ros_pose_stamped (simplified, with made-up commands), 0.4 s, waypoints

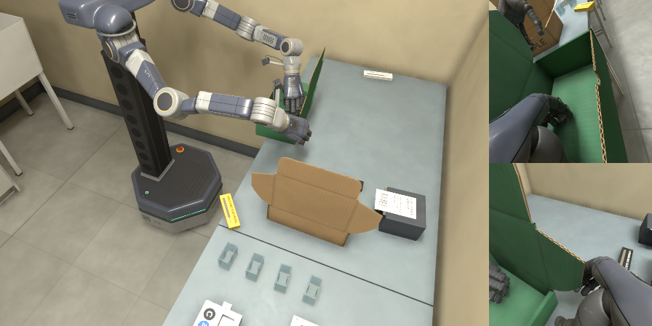R 689 -165 992, -25 53 -81, 96 26 -13, 46, tips 15 16 124, 21 77 125, 4 77 125, -12 77 122, -28 79 109. L 608 45 897, -1 1 -100, -46 89 1, 69, tips 15 -5 124, 21 -89 125, 4 -89 124, -12 -90 122, -28 -91 109. Base. Camera 880 -1022 1783, -26 61 -74, 92 40 0
right_pose: {position: {x: 0.6889, y: -0.1649, z: 0.9916}, orientation: {x: -0.593, y: -0.744, z: -0.135, w: 0.276}}
right_gripper: {position: 0.0457}
right_thumb: {thumb_x: 0.0147, thumb_y: 0.0165, thumb_z: 0.1243}
right_index: {index_x: 0.0209, index_y: 0.0769, index_z: 0.1254}
right_middle: {middle_x: 0.0037, middle_y: 0.0773, middle_z: 0.1251}
right_ring: {ring_x: -0.0121, ring_y: 0.0774, ring_z: 0.1216}
right_little: {little_x: -0.0277, little_y: 0.0795, little_z: 0.1089}
left_pose: {position: {x: 0.6079, y: 0.0449, z: 0.8969}, orientation: {x: 0.234, y: -0.972, z: -0.005, w: 0.002}}
left_gripper: {position: 0.0694}
left_thumb: {thumb_x: 0.0150, thumb_y: -0.0045, thumb_z: 0.1244}
left_index: {index_x: 0.0211, index_y: -0.0892, index_z: 0.1248}
left_middle: {middle_x: 0.0042, middle_y: -0.0887, middle_z: 0.1243}
left_ring: {ring_x: -0.0123, ring_y: -0.0900, ring_z: 0.1218}
left_little: {little_x: -0.0277, little_y: -0.0913, little_z: 0.1085}
base: {forward: 0.0000, left: 0.0000, turn_left: 0.000}

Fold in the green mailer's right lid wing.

right_pose: {position: {x: 0.6723, y: -0.1626, z: 0.9879}, orientation: {x: -0.593, y: -0.744, z: -0.136, w: 0.276}}
right_gripper: {position: 0.0458}
right_thumb: {thumb_x: 0.0140, thumb_y: 0.0159, thumb_z: 0.1245}
right_index: {index_x: 0.0209, index_y: 0.0759, index_z: 0.1245}
right_middle: {middle_x: 0.0038, middle_y: 0.0767, middle_z: 0.1250}
right_ring: {ring_x: -0.0120, ring_y: 0.0775, ring_z: 0.1216}
right_little: {little_x: -0.0279, little_y: 0.0796, little_z: 0.1089}
left_pose: {position: {x: 0.6069, y: 0.0455, z: 0.8760}, orientation: {x: 0.241, y: -0.970, z: -0.040, w: 0.015}}
left_gripper: {position: 0.0793}
left_thumb: {thumb_x: 0.0151, thumb_y: -0.0043, thumb_z: 0.1244}
left_index: {index_x: 0.0202, index_y: -0.0954, index_z: 0.1243}
left_middle: {middle_x: 0.0021, middle_y: -0.1005, middle_z: 0.1273}
left_ring: {ring_x: -0.0124, ring_y: -0.0894, ring_z: 0.1218}
left_little: {little_x: -0.0277, little_y: -0.0913, little_z: 0.1086}
base: {forward: -0.0001, left: 0.0000, turn_left: 0.001}
